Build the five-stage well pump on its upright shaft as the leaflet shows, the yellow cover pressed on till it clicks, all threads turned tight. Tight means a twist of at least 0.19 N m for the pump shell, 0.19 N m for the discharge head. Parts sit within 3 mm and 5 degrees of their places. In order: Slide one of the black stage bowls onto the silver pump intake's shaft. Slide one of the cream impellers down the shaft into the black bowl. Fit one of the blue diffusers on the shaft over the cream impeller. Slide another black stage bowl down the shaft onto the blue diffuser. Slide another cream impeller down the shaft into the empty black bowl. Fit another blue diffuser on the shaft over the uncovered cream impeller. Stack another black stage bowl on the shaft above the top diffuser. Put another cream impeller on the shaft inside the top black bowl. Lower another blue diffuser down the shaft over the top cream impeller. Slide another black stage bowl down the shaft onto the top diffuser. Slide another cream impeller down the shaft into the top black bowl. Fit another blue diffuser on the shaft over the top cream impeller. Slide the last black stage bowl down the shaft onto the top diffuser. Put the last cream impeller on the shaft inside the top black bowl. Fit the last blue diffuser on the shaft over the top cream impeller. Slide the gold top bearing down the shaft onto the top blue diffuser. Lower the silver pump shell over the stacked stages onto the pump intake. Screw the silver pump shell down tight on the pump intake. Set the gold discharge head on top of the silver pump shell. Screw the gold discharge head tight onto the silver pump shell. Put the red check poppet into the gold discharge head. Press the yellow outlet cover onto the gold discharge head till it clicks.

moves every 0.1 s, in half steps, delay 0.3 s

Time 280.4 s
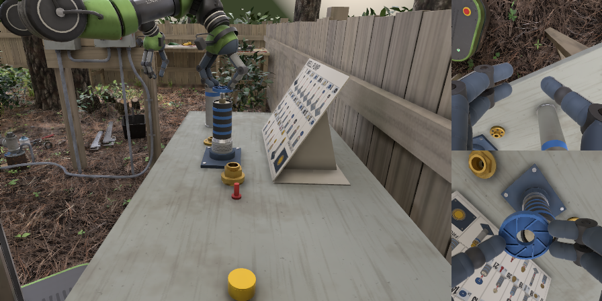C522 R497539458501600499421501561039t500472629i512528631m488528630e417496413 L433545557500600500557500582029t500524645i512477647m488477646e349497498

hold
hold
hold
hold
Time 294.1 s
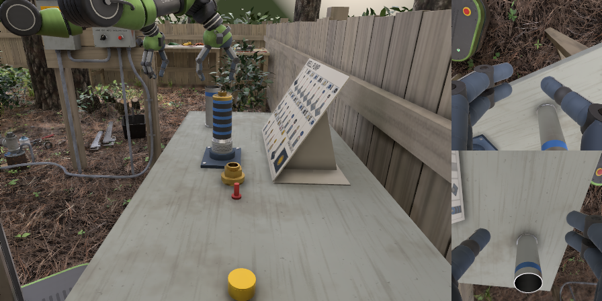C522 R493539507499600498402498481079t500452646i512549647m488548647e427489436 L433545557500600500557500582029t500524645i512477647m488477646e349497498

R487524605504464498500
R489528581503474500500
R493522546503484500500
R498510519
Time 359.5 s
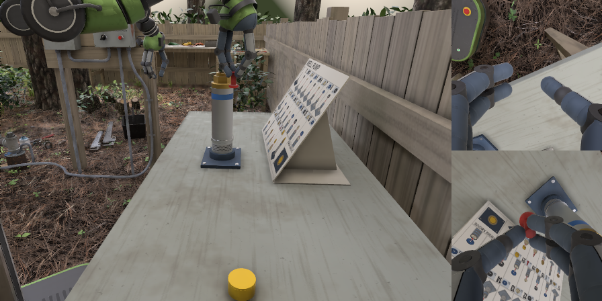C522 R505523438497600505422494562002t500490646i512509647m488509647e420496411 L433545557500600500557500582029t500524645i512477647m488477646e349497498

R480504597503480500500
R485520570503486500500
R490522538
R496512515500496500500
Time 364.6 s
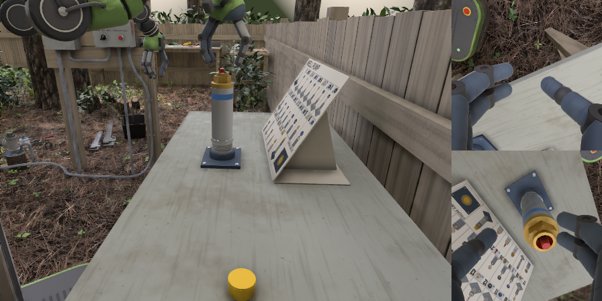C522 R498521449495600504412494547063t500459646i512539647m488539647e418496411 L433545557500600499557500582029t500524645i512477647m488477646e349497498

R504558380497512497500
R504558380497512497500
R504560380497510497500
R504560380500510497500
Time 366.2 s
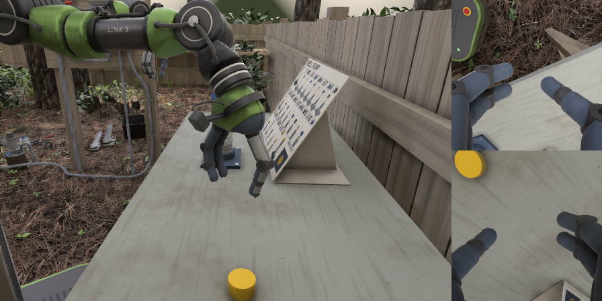C522 R504561364499600502429498570063t500459646i512539647m488539647e410497402 L433545557500600500557500582029t500524645i512477647m488477646e350497498

R503558433496506499500
R502538463
R498518483498502499500
hold
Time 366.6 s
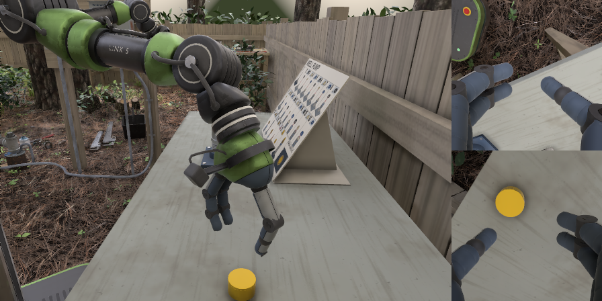C522 R505572344500600502434498575063t500459646i512539647m488539647e419496396 L433545557500600500557500582029t500524645i512477647m488477646e350497498

hold
hold
hold
hold
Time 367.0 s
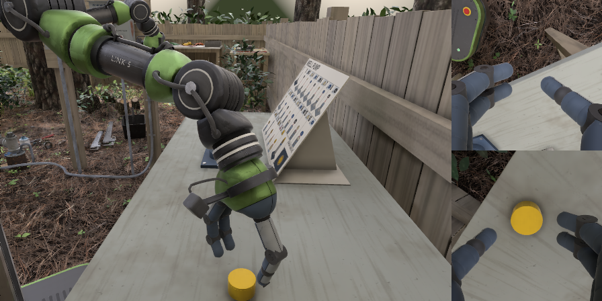C522 R505578339500600501435499576063t500459646i512539647m488539647e423495394 L433545557500600500557500582029t500524645i512477647m488477646e350497498

R499516502t500505500i500495500m500495500
R499534502
R500544500497500500500t500505500i500495500m500495500
R500540500t500505500i500495500m500495500
R497530500t500505500i500495500m500495500
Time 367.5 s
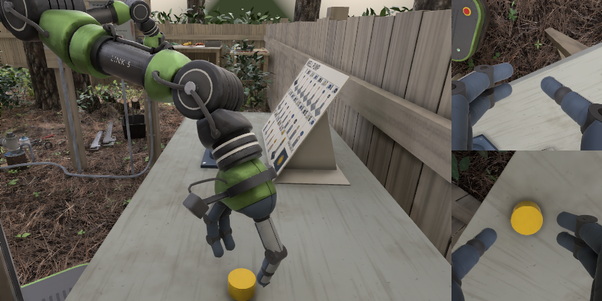C522 R505578339500600501435500576061t500460646i512538647m488539647e423495394 L433545557500600500557500582029t500524645i512477647m488477646e350497498

R497520500t500505500i500494500m500495500
Rt500505500i500494500m500495500
Rt500505500i500494500m500494500
Rt500505500i500494500m500494500
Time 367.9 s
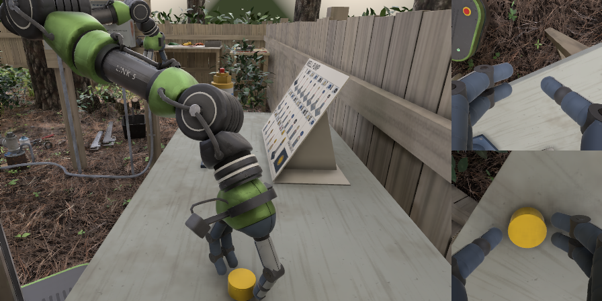C522 R506586339500600500435500576049t500467646i512532647m488532647e426495392 L433545557500600500557500582029t500524645i512477647m488477646e350497498

Rt500505500i500494500m500494500
Rt500501500i500499500m500494500
Rt500505499i500496499m500497499
Rt500513496i500490497m500492497
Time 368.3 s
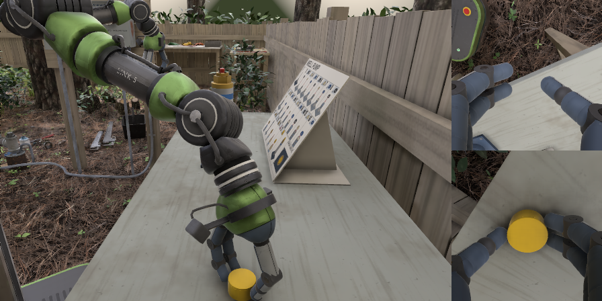C522 R506587339500600500435500576037t500472646i512526647m488526647e426494392 L433545557500600500557500582029t500524645i512477647m488477646e350497498

R497496500t500518494i500487496m500489496
R499484502i500487496
R499466504i500486496m500488497
R498448519t500515495
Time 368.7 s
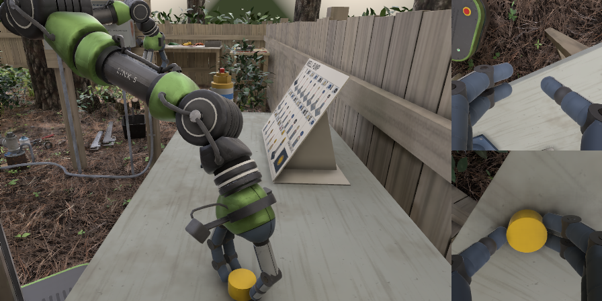C522 R506587339500600500435500576034t500473646i512525647m488524647e426494392 L433545557500600500557500582029t500524645i512477647m488477646e350497498

R495438537500498500500m500487496
R494430567500496500500
R495426589500492500500t500518494i500483494m500485495
R494428606500492500500t500520493i500482494m500484495
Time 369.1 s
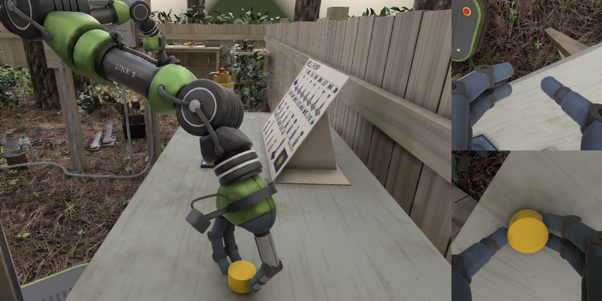C522 R506582340500600500435500576032t500475645i512525647m488524647e424495394 L433545557500600500557500582029t500524645i512477647m488477646e350497498

R493430610500490500500t500521492i500481493m500483494
R493432613500492500500i500481494
R495432611500490500500
R495432611502492501500
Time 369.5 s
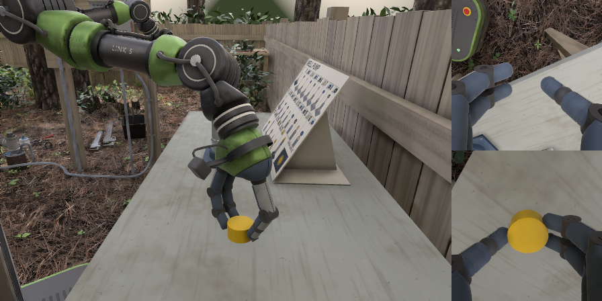C522 R505570354500600499432501573032t500475645i512524647m488524646e415497400 L433545557500600500557500582029t500524645i512477647m488477646e350497498

R496430610502492501500
R496428607502492501500
R496426607502490501500
R497424606502490501500
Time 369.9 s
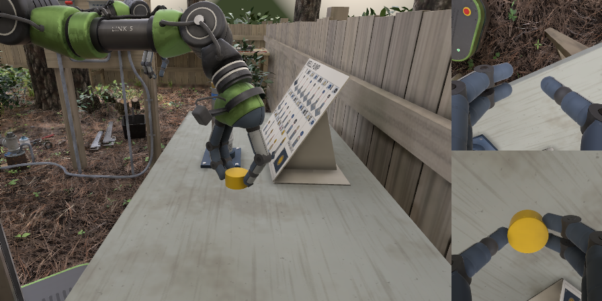C522 R504558374500600498428501570032t500475645i512524647m488524646e407497404 L433545557500600500557500582029t500524645i512477647m488477646e350497498

R496424607503490500500
R497424606500492500500
R496426607500492500500
R496428610502492501500
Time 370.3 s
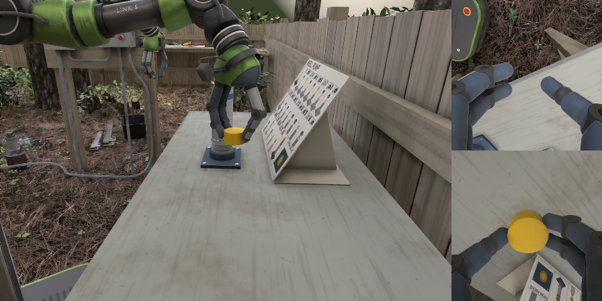C522 R504546393500600498425501566032t500475645i512524647m488524646e404497404 L433545557500600500557500582029t500524645i512477647m488477646e350497498

R495432611502490501500
R495438614502490501500
R494442616502490501500
R493450620502492501500
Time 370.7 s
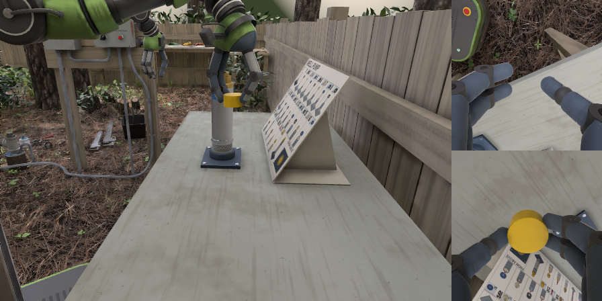C522 R503533412500600498421502562032t500475645i512524647m488524646e408497404 L433545557500600500557500582029t500524645i512477647m488477646e350497498

R492456622502492501500
R492466625500492500500
R491474626500490500500
R490484623500490500500
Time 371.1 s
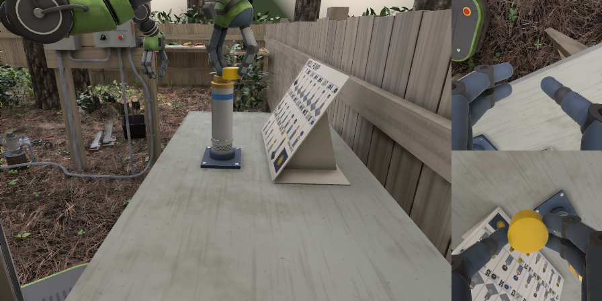C522 R503522432500600498418501557032t500475645i512524647m488524646e415497408 L433545557500600500557500582029t500524645i512477647m488477646e350497498

R491492616502492501500
R491506593503494500500
R494516567503494500500
R495516537
